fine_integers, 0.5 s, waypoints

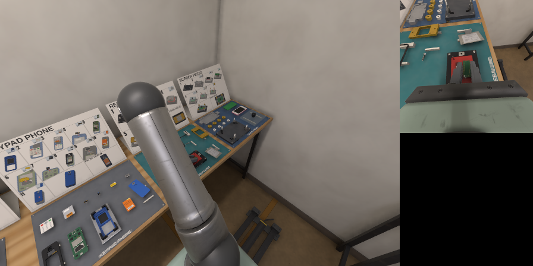R 411 -258 44, -3 -82 -57, -100 3 1, 17. Base. Camera -7 92 707, 54 -51 -67, -69 -72 0
41066,-25779,4449,16189,-16599,8357,1741,0,0,0

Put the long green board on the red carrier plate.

40960,-25759,4116,16427,-16415,8503,1347,-4,3,1
